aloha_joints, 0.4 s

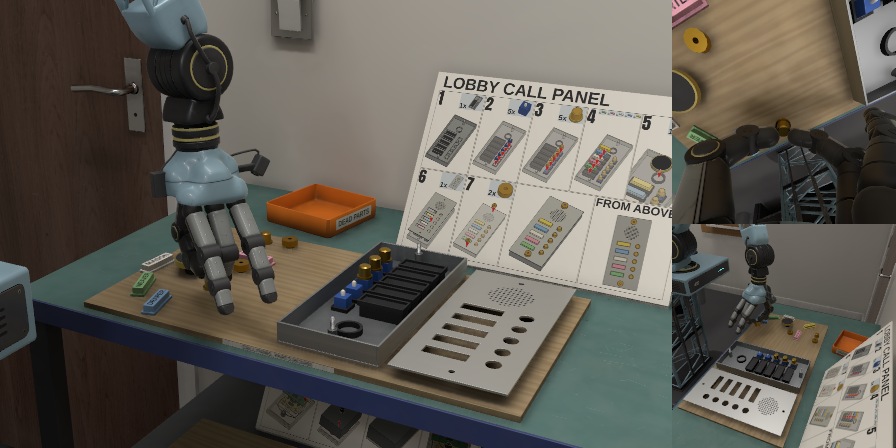R joints -10 26 -23 134 11 25 99, 495 -104 63, -5 -8 -100, -50 -86 10, 9, tips 0 -18 158, 30 108 169, 0 15 160, -30 109 169. Torso joints 529. Camera -432 -747 557, 84 41 -35, 44 -90 1
[-0.173, 0.445, -0.399, 2.336, 0.187, 0.431, 1.736, 0.06, 0.000, -0.018, 0.158, 0.030, 0.108, 0.169, 0.000, 0.015, 0.160, -0.030, 0.109, 0.169, 0.529]

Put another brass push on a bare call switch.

[0.045, 0.500, -0.316, 2.152, 0.133, 0.514, 1.398, 0.00, 0.000, -0.015, 0.157, 0.030, 0.109, 0.168, 0.000, 0.013, 0.159, -0.030, 0.109, 0.168, 0.529]
